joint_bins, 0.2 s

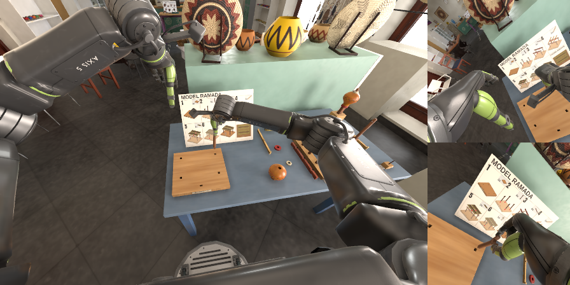R joints 77 27 -81 90 -135 75 -115, 590 -84 960, 0 1 -100, 100 0 0, 10, tips 15 29 124, 16 62 125, 7 45 63, -10 42 56, -22 42 51. L joints 102 24 -73 93 -113 97 -115, 534 59 1191, 0 0 -100, -100 0 0, 96, tips 15 12 123, 21 -106 124, 4 -106 125, -13 -107 122, -28 -104 102. Torso joints 453. Base. Head -8 48. Camera 103 -11 1421, 66 -9 -74, -14 -99 0

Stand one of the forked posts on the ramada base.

127 126 127 126 127 127 128 0 128 128 128 128 128 128 128 128 128 128 128 128 128 128 128 128 128 128 128 128 128 128 255 128 128 128 128 128 128 128 128 128 128 128 128 128 128 128 128 128 128 128 128 128
